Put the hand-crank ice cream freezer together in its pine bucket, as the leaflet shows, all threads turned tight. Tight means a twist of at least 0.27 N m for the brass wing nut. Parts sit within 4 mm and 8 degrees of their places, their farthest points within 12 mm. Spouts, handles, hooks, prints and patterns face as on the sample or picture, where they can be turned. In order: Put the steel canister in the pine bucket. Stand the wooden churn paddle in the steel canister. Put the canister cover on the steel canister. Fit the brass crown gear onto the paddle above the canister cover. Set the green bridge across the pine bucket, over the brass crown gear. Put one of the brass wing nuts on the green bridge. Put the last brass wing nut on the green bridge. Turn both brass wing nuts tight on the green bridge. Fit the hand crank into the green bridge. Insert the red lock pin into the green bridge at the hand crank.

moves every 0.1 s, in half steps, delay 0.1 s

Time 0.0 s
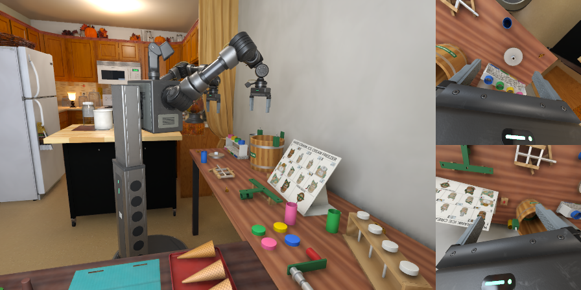C513 R558529601500600500438500579110e527453547 L492541697500600500438500579110e436468721

hold
B505500500
B518500500
B534500500
B545500500
B546500500
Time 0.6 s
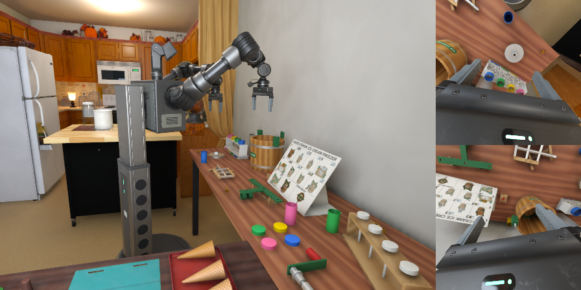C513 R564528605501600500438500579110e532453551 L498540702501600501438500579110e441467725

B537500500
B521500500
B507500497
B499500488
B498500475
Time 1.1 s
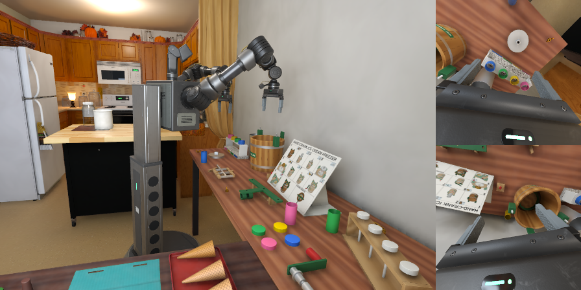C513 R579530616499600499439500579110e544453560 L513542713499600499439500579110e453467735

R486494485 B499500461
L507500496 B499500450
B500500440
R520514509 B501500434
B501500428
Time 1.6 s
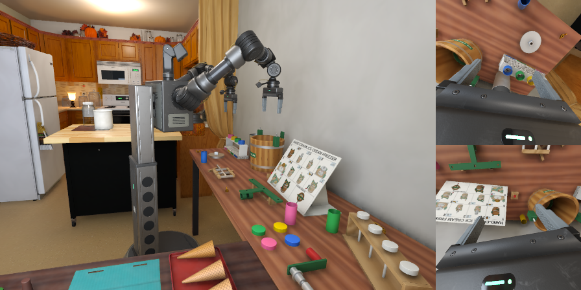C513 R574530587500600500453500588110e534453542 L525542694500600500453500588110e470467727

L490494492 B500500423
B499500420
B500500420
L504502502 B500500424
B500500428
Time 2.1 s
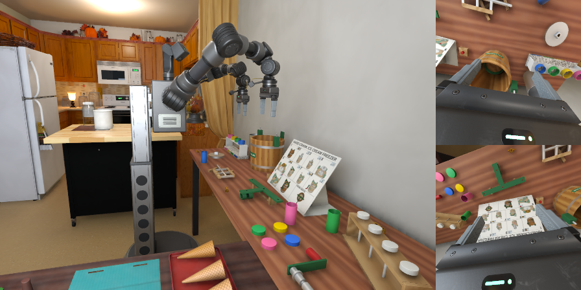C513 R558529543500600500480500598110e509453513 L541541659500600500480500598110e499468708

B500500435
B500500443
R496496500 L494496502 B500500452
B500500466
B500500478
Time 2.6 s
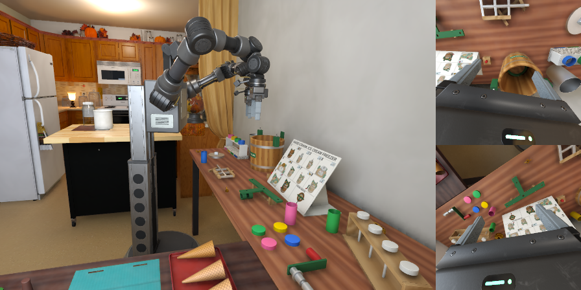C513 R540529515500600500501500600110e483453495 L548541632500600500501500600110e518467687

R505500508 L504502507 B500500490
L502502506
hold
hold
hold
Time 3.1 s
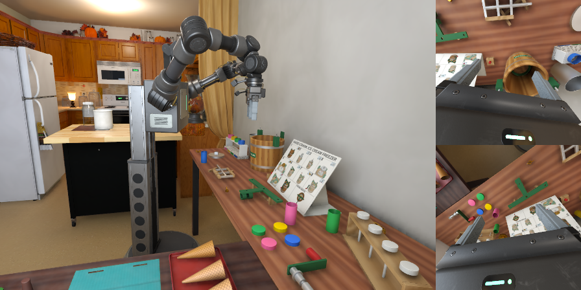C513 R537529513500600500504500600110e478453492 L549541630500600500504500600110e521468683

hold
hold
hold
hold
hold
hold
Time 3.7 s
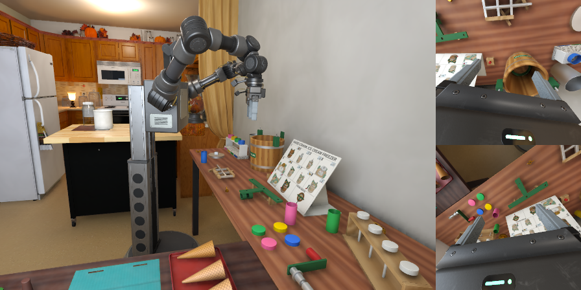C513 R537529513500600500504500600110e479453492 L549541629500600500504500600110e521468684

L502506522500510500460e493488519
L508514550500520500460e484476539
L512522573500528500460e477470553
L514526588500534500460e478476562
L516526595500536500460e483492570
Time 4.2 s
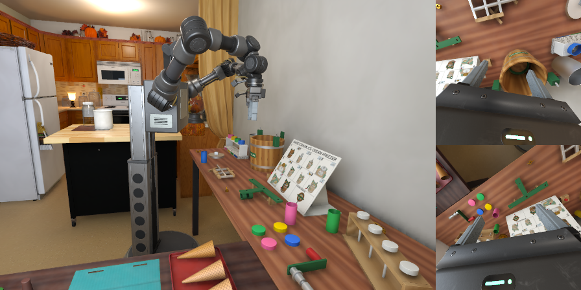C513 R537529513500600500504500600110e479453492 L551545640500600500519500598076e518464690

L516528595500536500463e489506571
L516530595500538500500e488512570
L516530595500538500500e488516567
L515528593500538500500e490522566
L514528596500538500500
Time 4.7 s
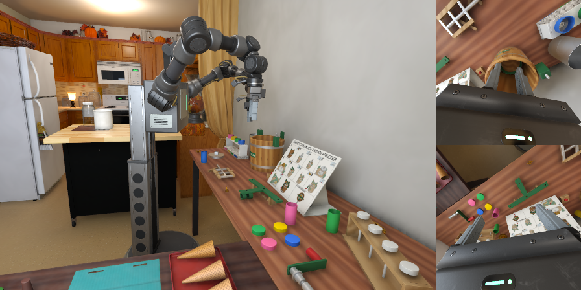C513 R538529513500600500504500600110e478453492 L555553665500600500551500586032e515465708

L516528595500538500500
L515528593502538499500
L513530591502536499500
L515534593500536500500e488530551
L516538595500538500500e488536551
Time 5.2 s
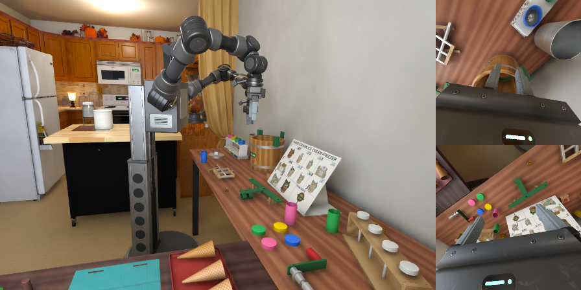C513 R537529513500600500504500600110e479453492 L559561692500600500579500561032e510472726

L517542596502538499500e490542547
L517546596502538499500e490544544
L515548593500538500500e492544539
L513548591500538500500e492548536
L514546588502536499500e495546529
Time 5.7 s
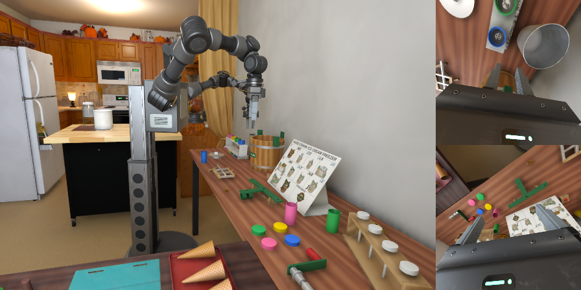C513 R537529513500600500504500600110e479453492 L562572715500600499594501534032e508481736

L511536569502528499500e496532519
L507526548502520499500
L504516528502512499500
L503506512500506500500
hold
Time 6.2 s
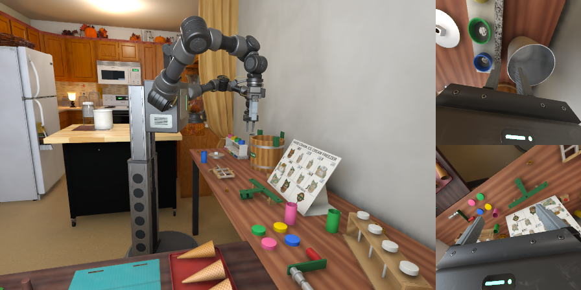C513 R537529513500600500504500600110e478453492 L564580729500600500599500515032e507489740

hold
hold
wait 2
L497522499
L498546501e502538511
L498558501e503552512
